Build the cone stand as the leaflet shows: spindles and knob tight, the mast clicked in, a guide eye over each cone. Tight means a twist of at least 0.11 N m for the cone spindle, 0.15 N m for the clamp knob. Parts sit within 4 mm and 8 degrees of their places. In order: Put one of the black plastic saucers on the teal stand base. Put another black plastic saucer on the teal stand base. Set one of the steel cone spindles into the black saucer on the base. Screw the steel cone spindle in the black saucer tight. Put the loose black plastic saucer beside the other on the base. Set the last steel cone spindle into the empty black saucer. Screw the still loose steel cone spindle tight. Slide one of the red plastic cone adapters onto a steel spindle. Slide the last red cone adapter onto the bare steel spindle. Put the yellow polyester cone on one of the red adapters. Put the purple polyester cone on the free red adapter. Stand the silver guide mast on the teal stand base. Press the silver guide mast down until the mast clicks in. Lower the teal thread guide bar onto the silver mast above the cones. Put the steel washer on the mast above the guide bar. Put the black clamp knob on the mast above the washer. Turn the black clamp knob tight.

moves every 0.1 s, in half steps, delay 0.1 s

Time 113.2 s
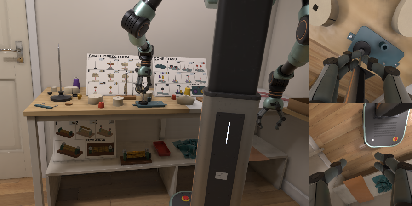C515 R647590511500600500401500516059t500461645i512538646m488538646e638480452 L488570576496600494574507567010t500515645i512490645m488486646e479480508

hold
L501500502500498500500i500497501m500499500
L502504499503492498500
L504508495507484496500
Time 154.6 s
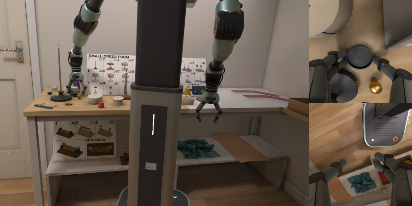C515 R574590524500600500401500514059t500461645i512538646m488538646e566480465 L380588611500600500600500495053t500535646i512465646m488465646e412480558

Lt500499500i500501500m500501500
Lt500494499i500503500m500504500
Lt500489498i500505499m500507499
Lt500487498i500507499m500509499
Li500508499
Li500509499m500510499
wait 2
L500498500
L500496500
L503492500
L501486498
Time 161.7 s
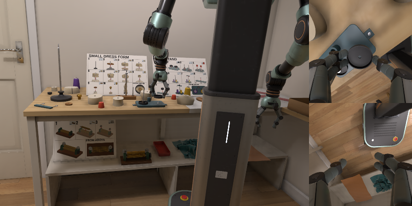C515 R646590515500600500401500513059t500461645i512538646m488538646e639480456 L512575579499600501584501446050t500533646i512466647m488466647e502491504

L500500500
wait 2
L499504502
L499512502
L500520503
L499524504
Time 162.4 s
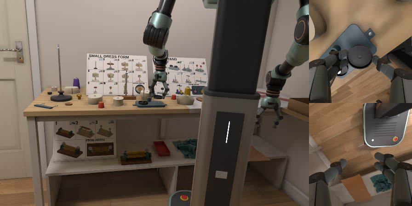C515 R646590515500600500401500513059t500461645i512538646m488538646e639480456 L511577580499600500584501446050t500533646i512466647m488466647e503492506

L499518504
L502510501
L501506498
L500504497
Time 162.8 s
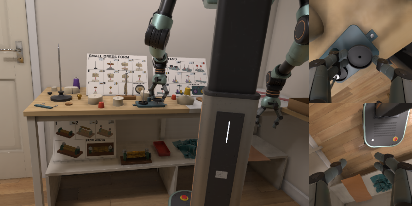C515 R646590515500600500401500513059t500461645i512538646m488538646e639480456 L511581580499600501584501446050t500533646i512466647m488466647e504493507

L498502499
L498504499
L498504499
L500506500
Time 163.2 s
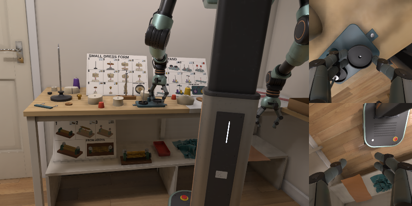C515 R646590515500600500401500513059t500461645i512538646m488538646e639480456 L511582580499600501584501446050t500533646i512466647m488466647e504493507

L500510500
L500510500
L500510500
L500508500
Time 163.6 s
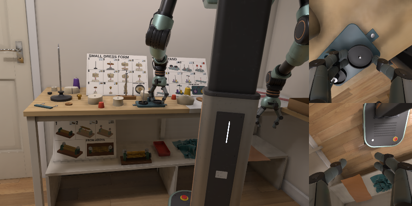C515 R646590515500600500401500513059t500461645i512538646m488538646e639480456 L511584580499600501584501446050t500533646i512466647m488466647e505493508

L500504500
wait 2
Lt500494499i500504499m500505499
Lt500499500i500501500m500501500
Lt500502500i500498500m500498500
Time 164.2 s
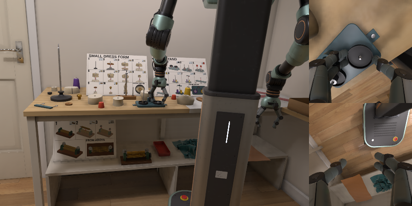C515 R646590515500600500401500513059t500461645i512538646m488538646e639480456 L511584580499600501584501446051t500534646i512466647m488466647e505493508

Lt500503500i500497500m500497500
Lt500504500i500496500m500496500
Lt500509500i500493500m500493500
Lt500509500i500495500
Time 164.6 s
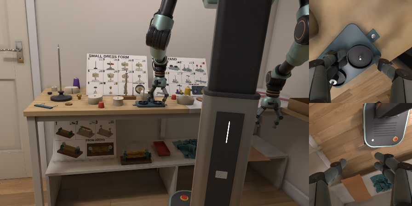C515 R646590515500600500401500513059t500461645i512538646m488538646e639480456 L511584580499600501584501446059t500538646i512463647m488462647e505493508

Lt500509500i500495500m500496500
L498500499i500495500
Lt500501500i500494500
Lt500498500
Li500494500
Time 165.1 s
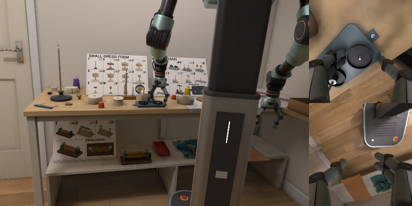C515 R646590515500600500401500513059t500461645i512538646m488538646e639480456 L511585580499600501584501446068t500544646i512460647m488458647e505493508

Lt500498500i500493500
hold
Lt500499500i500493500
L497498500i500493500
L497494500i500493500
L497484500i500493499
L497472500
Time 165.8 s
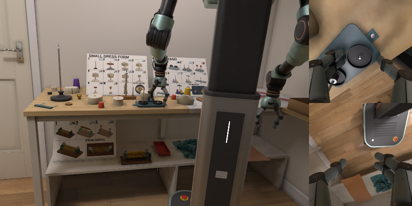C515 R646590515500600500401500513059t500461645i512538646m488538646e639480456 L511583580499600501584501446070t500543646i512455647m488458647e504493507

L494454505500506500500
L486436512500516500500i500503500
L470428525498526499500i500505501
L449432539498532499500
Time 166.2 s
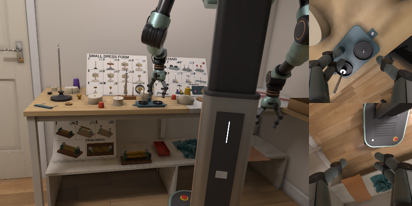C515 R646590515500600500401500513059t500461645i512538646m488538646e639480456 L507571583499600501578501437070t500543646i512455646m488458647e497490507

L437436552498536499500t500492500i500507500m500508500
L433440554498536499500t500488500i500512500m500512500
L433442554500536500500t500488500i500512500m500512500
L431442553500536500500t500488500i500512500m500512500
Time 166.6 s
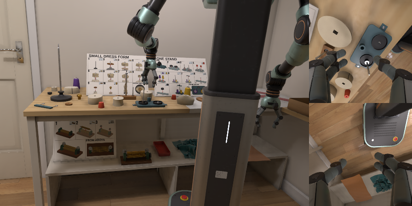C515 R646590515500600500401500513059t500461645i512538646m488538646e639480456 L493558594500600500558501419050t500534646i512465647m488467647e481483517

L434442552500536500500t500488500i500512500m500512500
L435442551500536500500t500488500i500513500m500512500
L440446547500534500500t500494500i500507500m500506500
L446450544500530500500t500496500i500506500m500505500
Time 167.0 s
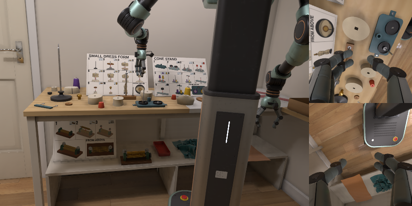C515 R646590515500600500401500513059t500461645i512538646m488538646e639480456 L479545606500600500534500406025t500521646i512478647m488480647e470475528

L459462534500522500500t500497499i500502499m500503499
L471472521500516500500t500493498i500505499m500505499
L484484511500510500500t500499500i500502500m500501500
hold
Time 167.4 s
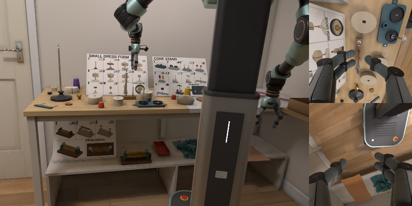C515 R646590515500600500401500513059t500461645i512538646m488538646e639480456 L472539611501600500521500402016t500516645i512482646m488484646e467471533

Lt500503501
Lm500499500
hold
L501498498
hold
L502496497
hold
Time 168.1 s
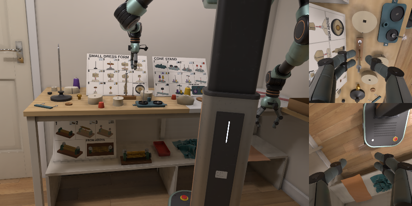C515 R646590515500600500401500513059t500461645i512538646m488538646e639480456 L472539611501600500521500402020t500519645i512482647m488482647e467471533

hold
hold
L502506501
L503516502
L505530504499500502500
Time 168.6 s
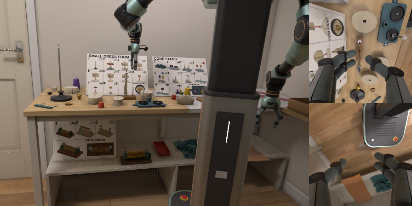C515 R646590515500600500401500513059t500461645i512538646m488538646e639480456 L472541612501600500521500402020t500519645i512482647m488482647e468472533

L504542505
L502554504
L502564501
L503568500
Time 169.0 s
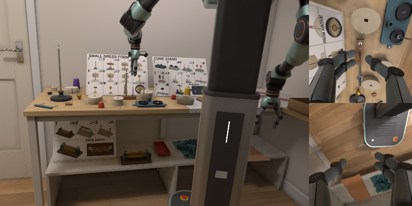C515 R646590515500600500401500513059t500461645i512538646m488538646e639480456 L472553613500600499521499402020t500519645i512482647m488482647e476478535

L502568497
L501566498
L501564498
L501554498
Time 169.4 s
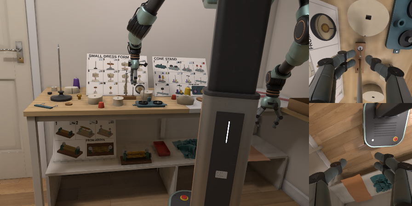C515 R646590515500600500401500513059t500461645i512538646m488538646e639480456 L472568612500600499521499402020t500519645i512482647m488482647e484483539

L501536498
L500518500
L501508498
hold
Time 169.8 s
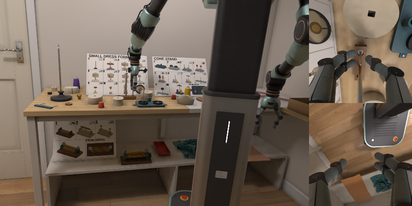C515 R646590515500600500401500513059t500461645i512538646m488538646e639480456 L472574612500600499521499402020t500519645i512482647m488482647e487484541

hold
hold
Lt500495500i500505500m500505500
L500498500
Lt500495500i500505500m500505500
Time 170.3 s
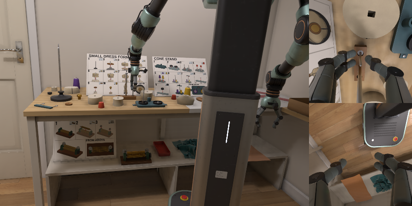C515 R646590515500600500401500513059t500461645i512538646m488538646e639480456 L472574612500600499521499402014t500516646i512485647m488485647e487484541

Lt500495500i500506500m500505500
Lt500495500i500505500m500505500
Lt500495500i500506500m500505500
Lt500495500i500506500m500505500
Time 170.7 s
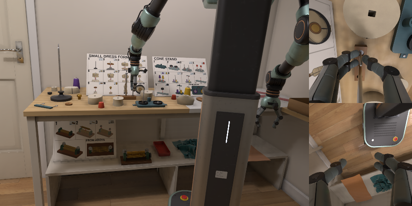C515 R646590515500600500401500513059t500461645i512538646m488538646e639480456 L472574612500600500521500402003t500510646i512491647m488490647e487484541

Lt500495500i500505500m500505500
Lt500498499i500502499m500502499
Lt500494497i500503498m500505497
Lt500491494i500505496m500508495
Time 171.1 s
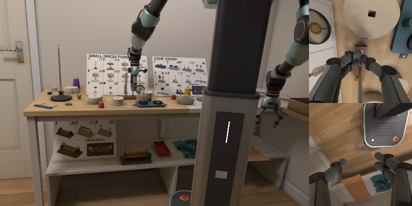C515 R646590515500600500401500513059t500461645i512538646m488538646e639480456 L472574612500600500521500402000t500508646i512495646m488492647e487484541

Lt500491495i500505497
Lt500491496i500505498m500510496
hold
L501494498t500492497
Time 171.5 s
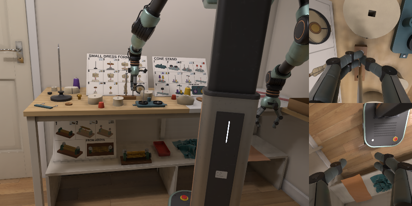C515 R646590515500600500401500513059t500461645i512538646m488538646e639480456 L472574612500600499521500402000t500506644i512498645m488492646e487484541

L501492498
L501488498
L501482498
L501476498
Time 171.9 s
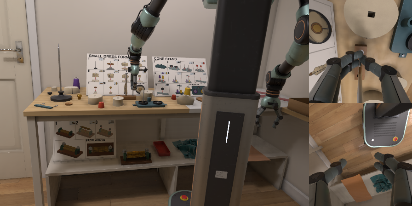C515 R646590515500600500401500513059t500461645i512538646m488538646e639480456 L472572613500600500521500402000t500506645i512498645m488492646e486483540

L501470498500496500500
L501460498500490500500
L502450497500478500500
L504440495500458500500
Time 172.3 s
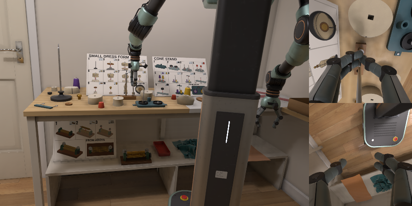C515 R646590515500600500401500513059t500461645i512538646m488538646e639480456 L472564612500600500530500404000t500506645i512498645m488492646e481482537

L510434490500446500500
L518432484500440500500
L530446475500440500500
L543466465500440500500
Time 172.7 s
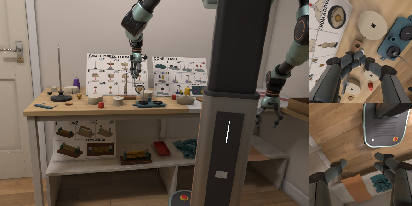C515 R646590515500600500401500513059t500461645i512538646m488538646e639480456 L476551609499600500567501426000t500506645i512498645m488492646e474478531

L553486458500440497500
L554494456500440497500
L556498455498440499500
L556498455500440500500
